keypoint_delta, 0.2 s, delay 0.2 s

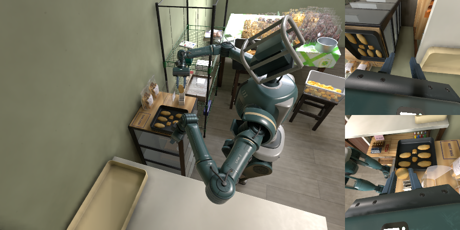R -9 821 987, -8 64 -76, -100 -1 9, 33. L -55 826 581, -36 91 21, -50 0 -87, 42. Base. Camera 1874, -6 74 67, 100 8 0

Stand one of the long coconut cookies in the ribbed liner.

R497556504500500501509501499 L500500500 B500500500
